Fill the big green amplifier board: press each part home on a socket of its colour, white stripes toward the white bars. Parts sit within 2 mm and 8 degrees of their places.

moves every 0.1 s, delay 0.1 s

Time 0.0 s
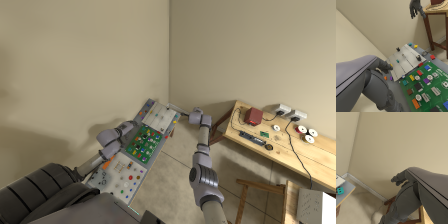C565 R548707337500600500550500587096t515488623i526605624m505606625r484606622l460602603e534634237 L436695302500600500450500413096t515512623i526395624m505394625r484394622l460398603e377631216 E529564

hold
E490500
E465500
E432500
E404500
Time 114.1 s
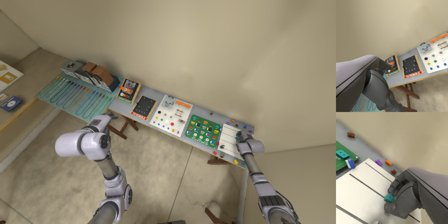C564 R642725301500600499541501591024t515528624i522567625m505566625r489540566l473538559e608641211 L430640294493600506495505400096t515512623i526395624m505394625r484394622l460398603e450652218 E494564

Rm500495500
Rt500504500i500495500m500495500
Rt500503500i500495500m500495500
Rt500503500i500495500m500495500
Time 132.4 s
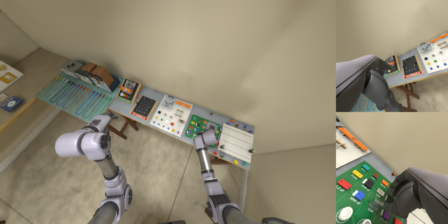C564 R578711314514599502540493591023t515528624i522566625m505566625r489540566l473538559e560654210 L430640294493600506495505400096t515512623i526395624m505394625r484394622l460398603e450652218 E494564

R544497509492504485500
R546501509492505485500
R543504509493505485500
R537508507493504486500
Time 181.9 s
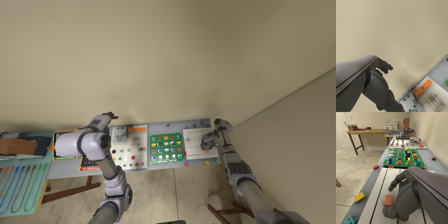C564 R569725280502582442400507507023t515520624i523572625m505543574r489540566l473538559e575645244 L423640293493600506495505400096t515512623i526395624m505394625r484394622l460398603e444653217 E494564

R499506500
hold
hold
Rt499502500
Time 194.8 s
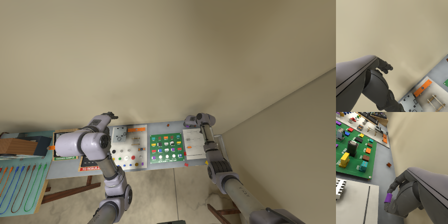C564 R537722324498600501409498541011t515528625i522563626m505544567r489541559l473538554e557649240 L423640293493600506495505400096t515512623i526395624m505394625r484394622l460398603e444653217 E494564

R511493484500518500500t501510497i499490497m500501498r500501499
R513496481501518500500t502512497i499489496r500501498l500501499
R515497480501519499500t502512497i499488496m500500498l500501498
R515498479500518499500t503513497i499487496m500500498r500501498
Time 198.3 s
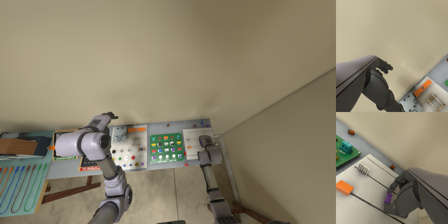C564 R561726292502600503497497600013t514526625i522564626m505545566r488541559l472540554e557652190 L423640293493600506495505400096t515512623i526395624m505394625r484394622l460398603e444653217 E494564

Ri500501500
Rt500495500i500505500
Rt500493500i501510499m500499504r500499503l500499503
Rt501496500i501507499m500499505r500499505l500499504
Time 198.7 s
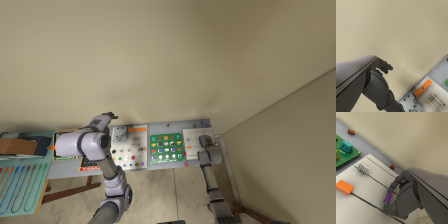C564 R561726292502600503497497600020t514522625i523570626m505544567r488541560l473539555e557652190 L423640293493600506495505400096t515512623i526395624m505394625r484394622l460398603e444653217 E494564

Ri500503500m500500505r500499505l500499504
Ri500499500m500500504r500500504l500499503
hold
R500497500501500500500
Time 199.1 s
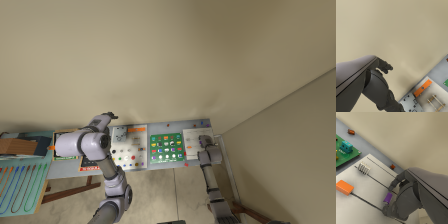C564 R561726292502600503497497600023t515520625i523573626m505544573r489540565l473538559e557652190 L423640293493600506495505400096t515512623i526395624m505394625r484394622l460398603e444653217 E494564

R500491500501499500500m500500501
R500488500503496498500
R500491499505492496500
R499494498507488495500
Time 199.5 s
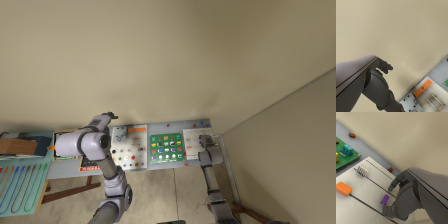C564 R561722292505600508490493599023t515520625i523572626m505544574r489540566l473538559e558652187 L423640293493600506495505400096t515512623i526395624m505394625r484394622l460398603e444653217 E494564

R499496498509486494500
R499497498509486494500
R499499497509486494500
R499499497509485494500
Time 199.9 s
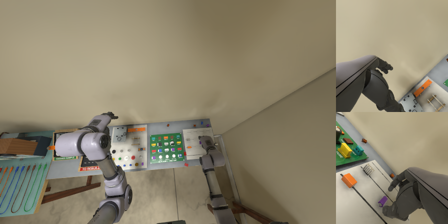C564 R561721291510597521471483594023t515520625i523572626m505544574r489540566l473538559e559651184 L423640293493600506495505400096t515512623i526395624m505394625r484394622l460398603e444653217 E494564

R499500497509485494500
R499500497510485494500
R500500497510485493500
R500500497509486493500
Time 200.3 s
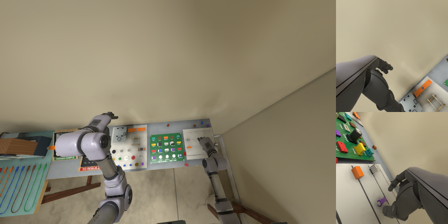C564 R561720291513592537449474582023t515520625i523572626m505544574r489540566l473538559e564649181 L423640293493600506495505400096t515512623i526395624m505394625r484394622l460398603e444653217 E494564

R500500498509485494500
R500500498509485494500
R501500497509485494500
R500501497509485494500
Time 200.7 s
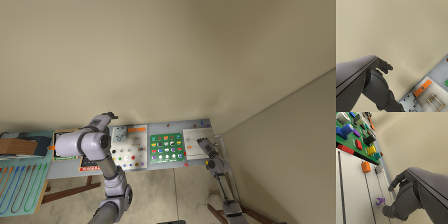C564 R561720290512584553430470564023t515520625i523572626m505544574r489540566l473538559e572647179 L423640293493600506495505400096t515512623i526395624m505394625r484394622l460398603e444653217 E494564

R500501498509485494500
R500501498509485494500
R500501498509485494500
R500501498509485494500
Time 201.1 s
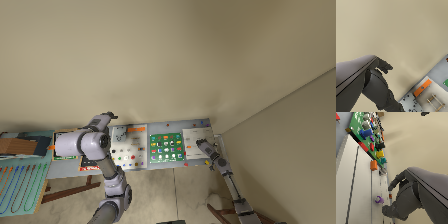C564 R561720289507575566415470542023t515520625i523572626m505544574r489540566l473538559e583645181 L423640293493600506495505400096t515512623i526395624m505394625r484394622l460398603e444653217 E494564

R500501498509485494500
R501501498509485494500
R501501499509485494500
R501501499508486494500
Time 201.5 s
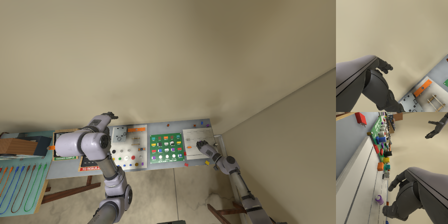C564 R561720289496563578404475515023t515520625i523572626m505544574r489540566l473538559e593643187 L423640293493600506495505400096t515512623i526395624m505394625r484394622l460398603e444653217 E494564

R501502499507488495500
R501502499505492497500
hold
hold
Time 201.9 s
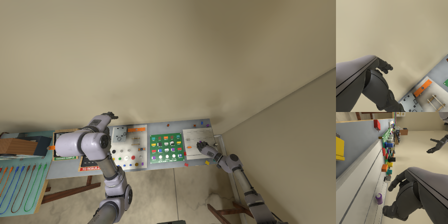C564 R561720289489557581402479501023t515520625i523572626m505544574r489540566l473538559e595643190 L423640293493600506495505400096t515512623i526395624m505394625r484394622l460398603e444653217 E494564

R499500500499504499500t500503500i500498500
R499500500499508499500t500506500i500495500
R499500500500510500500
R499500500500510500500t500504499i500497499
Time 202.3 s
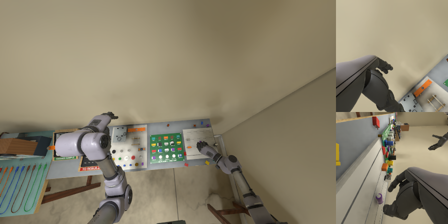C564 R560721289496558581402480509017t515524625i522569626m505544574r489540566l473538559e593643188 L423640293493600506495505400096t515512623i526395624m505394625r484394622l460398603e444653217 E494564

Rt500508498i499492498m500500497r500500498l500500498
R499500500500502500500t500501500i500499500m500500499r500499500l500500501
R501499501t500504500i500497500r500500499l500500499
Rt499496501i500503501m500500502r500500501l500500501
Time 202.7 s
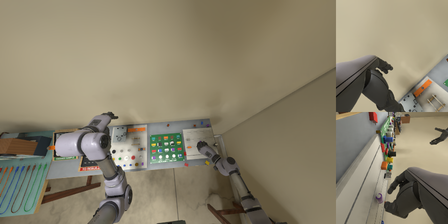C564 R561721289502558581403480517010t515529624i522564625m505544573r489540565l473538559e591643186 L423640293493600506495505400096t515512623i526395624m505394625r484394622l460398603e444653217 E494564

R500501500
R500506500501501500500
R500511500501502500500t500499500
R500513500
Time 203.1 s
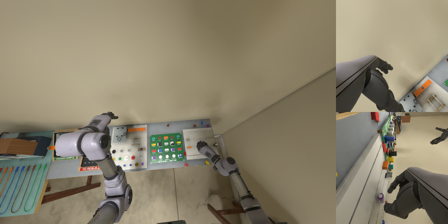C564 R561722289503557582404480518014t515526624i522566625m505544574r489540566l473538559e591643186 L423640293493600506495505400096t515512623i526395624m505394625r484394622l460398603e444653217 E494564

R500512500
R500507500
hold
hold
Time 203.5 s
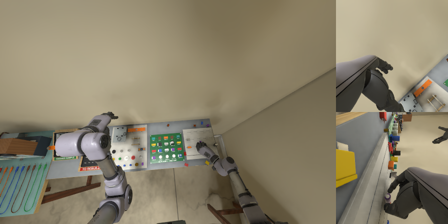C564 R561726289504557582404480518013t515527624i522566625m505544574r489540566l473538559e589645189 L423640293493600506495505400096t515512623i526395624m505394625r484394622l460398603e444653217 E494564

R500500500
Rt500502500i500499500
Rt500505500i499496500
Rt500505500
Rt500505500i499496500
Rt500504500i499496500
Rt500504500i499496500
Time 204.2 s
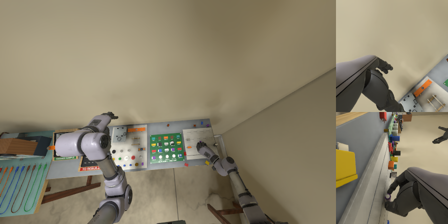C564 R561726289504557582404480518005t515533624i522562626m505544574r489540566l473538559e589645189 L423640293493600506495505400096t515512623i526395624m505394625r484394622l460398603e444653217 E494564

Rt500501500i500499500
Rt501504498i500496498m500500499
Rt501508497i499491497m500500497r500500497l500500498
Rt501511496i499489496
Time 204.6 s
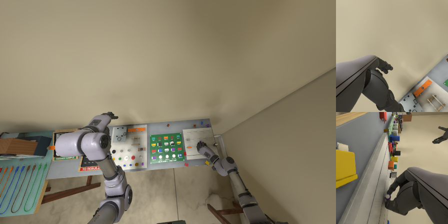C564 R561726289504557582404480518003t515534624i522560625m505544574r489540566l473538559e589645189 L423640293493600506495505400096t515512623i526395624m505394625r484394622l460398603e444653217 E494564

R500499500m500500497r500500497l500500497
R500493500t502510497m500500497r500500497
R500487500499501501500m500500497l500500498
R499485499495503503500t503509497m500500497r500500497l500500498
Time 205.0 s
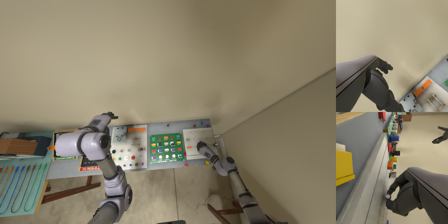C564 R561724289504557582404480518002t513535623i522559625m505544570r489540561l473538556e590644187 L423640293493600506495505400096t515512623i526395624m505394625r484394622l460398603e444653217 E494564

R497486499491504505500
R496489498489506507500m500500497r500501497l500501498
R495491496487507508500
R494493495486508508500t503510498m500500497r500501498l500501498
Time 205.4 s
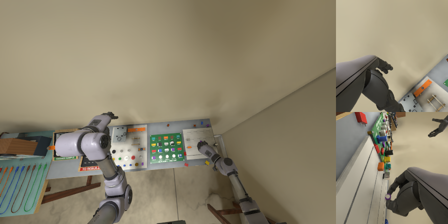C564 R560719288504569572407475528002t514535623i522559625m505544566r488541558l473538554e587643181 L423640293493600506495505400096t515512623i526395624m505394625r484394622l460398603e444653217 E494564

R493494495486508509500
R493496494486508509500
R493497494486508508500m500501499r500501499l500501499
R492498493486508508500
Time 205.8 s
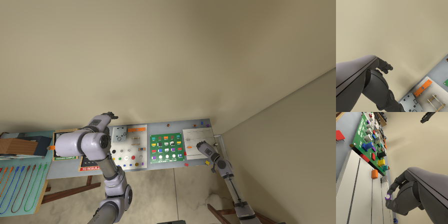C564 R557717285501582558414472542002t514535624i522559625m505544564r488541557l473539552e583644178 L423640293493600506495505400096t515512623i526395624m505394625r484394622l460398603e444653217 E494564

R492498493486508509500
R492498493486508509500
R492498493486508509500
R491499493486507509500
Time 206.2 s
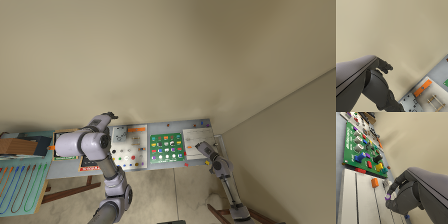C564 R553717281496592539424472558002t514535624i522559625m505545563r488542556l472540551e577645177 L423640293493600506495505400096t515512623i526395624m505394625r484394622l460398603e444653217 E494564

R492500493486507509500
R492499493486508509500
R492499493486507508500
R492500493485507509500
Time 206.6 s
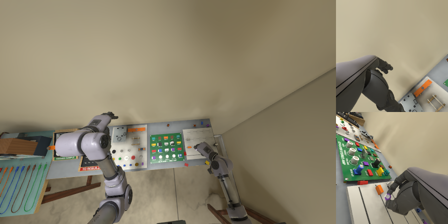C564 R549717277485597517436478574002t514535624i522559625m505545563r488542556l472540551e574646177 L423640293493600506495505400096t515512623i526395624m505394625r484394622l460398603e444653217 E494564

R492501493486507509500
R493501492486507509500
R493501493486507509500
R494501494486507508500
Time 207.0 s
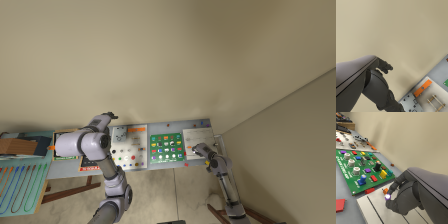C564 R545717273474597500446486583002t514535624i522559625m505545563r488542556l472540551e574647178 L423640293493600506495505400096t515512623i526395624m505394625r484394622l460398603e444653217 E494564

R494502495486508508500
R495503495486508509500t504510497r500501500l500501499
R496504495486507509500
R497505496487506508500
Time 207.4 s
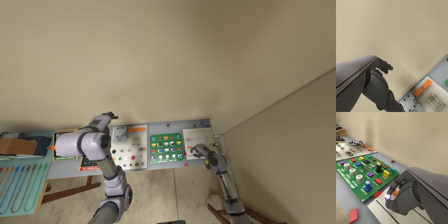C564 R542718269459589481458500591002t515535624i522559625m505545563r488543556l472540551e575648182 L423640293493600506495505400096t515512623i526395624m505394625r484394622l460398603e444653217 E494564

R497506498489505507500
R499509499493504504500t502507498i499493498
R501511500t502504499i500496499m500500501r500499501l500499501
R500507500m500500502r500499502l500499502
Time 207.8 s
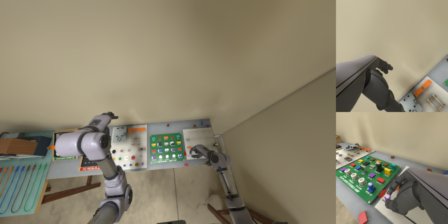C564 R541721268450582472464510593003t515535624i522560625m505545563r488543556l472541551e575649185 L423640293493600506495505400096t515512623i526395624m505394625r484394622l460398603e444653217 E494564

R500502500500500500500t501504499r500499502l500499502
R500500500m500499502r500499502l500499502
hold
hold
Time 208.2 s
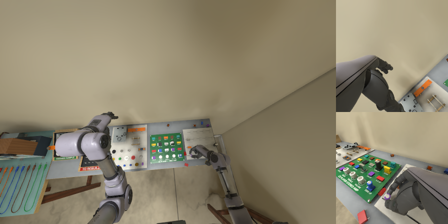C564 R541722268450582472465510593003t516534624i522560626m505544566r488542558l473539553e575649185 L423640293493600506495505400096t515512623i526395624m505394625r484394622l460398603e444653217 E494564

R500502500501499500500
R500504500
R500505500
R500504500
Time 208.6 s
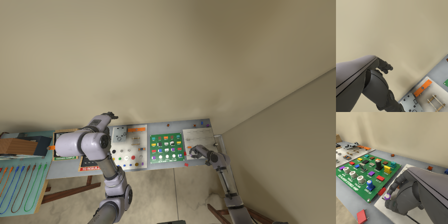C564 R541723268451582473464509593003t516534624i522560626m505544566r488541559l473539553e575649186 L423640293493600506495505400096t515512623i526395624m505394625r484394622l460398603e444653217 E494564

R500503500
R500502500
hold
hold
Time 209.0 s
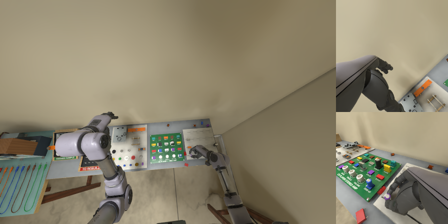C564 R541724268451583473464509593003t516534624i522560626m505544566r488541559l473539553e575649186 L423640293493600506495505400096t515512623i526395624m505394625r484394622l460398603e444653217 E494564

R500502500
R500503500
hold
hold
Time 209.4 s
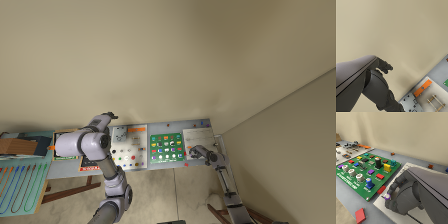C564 R541725268451582472464509593003t516534624i522560626m505544566r488541559l473539553e574649186 L423640293493600506495505400096t515512623i526395624m505394625r484394622l460398603e444653217 E494564

Rt500503499i500497499m500500501
Rt500501500i500499500m500500501
Rt500499500i500501500m500500499
Rm500500499
Rt500499500i500501500
Rt500499500i500501500
Rt500497500i500503500
Rt500496500i500504500m500500501r500500501l500500501
Ri500503500m500500504r500499504l500499503
Rt500498500i500501500m500500506r500499505l500499504
